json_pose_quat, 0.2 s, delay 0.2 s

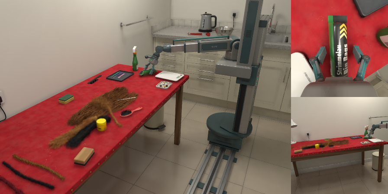R 730 336 778, 33 37 -87, 88 -46 13, 78. Base. Camera -270 2171 1539, 44 -78 -44, -88 -48 -2
{"arm": {"position": [0.730, 0.336, 0.778], "rotation": [0.075, -0.819, -0.513, -0.246], "gripper": 0.078}, "base": [0.000, 0.000, 0.000]}

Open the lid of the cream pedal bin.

{"arm": {"position": [0.711, 0.310, 0.832], "rotation": [0.074, -0.820, -0.511, -0.246]}}
